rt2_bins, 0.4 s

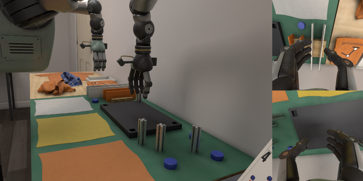R 442 -93 135, 1 2 -100, 4 100 2, 49, tips 0 -34 145, 23 33 146, 0 33 147, -23 33 146. L 400 351 174, 1 -1 -100, 0 100 -1, 33, tips 0 26 145, 23 -24 147, 0 -24 147, -23 -24 147. Base. Camera 65 -795 330, 44 87 -23, 90 -44 4

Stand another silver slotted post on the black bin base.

0 103 77 128 128 128 126 157 128 128 128 128 128 128 128 128 128 128 128 128 128 128 128 128 128 128 189 128 128 128 128 128 128 128 128 128 128 128 128 128 128 128
